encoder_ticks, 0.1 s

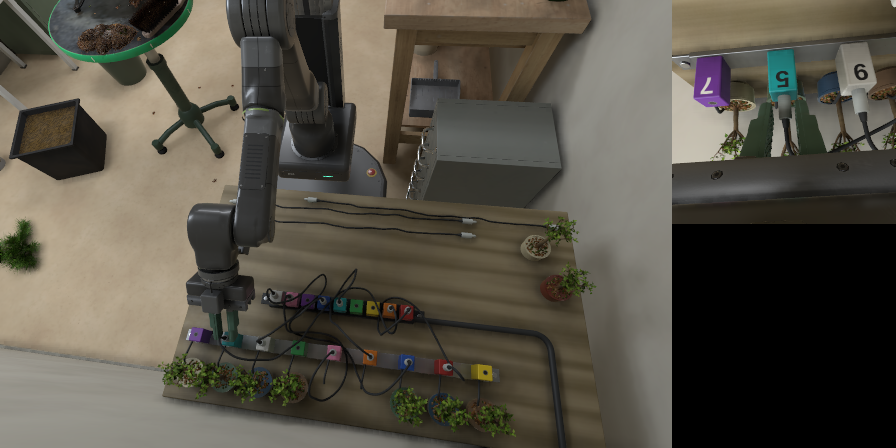R joints -2 31 73 -4 31 6, 739 -44 72, 70 0 -71, 1 100 0, 20. Torso joints 254. Base. Camera 784 221 740, -40 -11 -91, -11 99 -7
2021,2406,2880,2005,2398,2112,20,254,0,0,2048

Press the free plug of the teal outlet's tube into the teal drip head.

2020,2403,2881,2003,2401,2114,26,254,0,0,2048
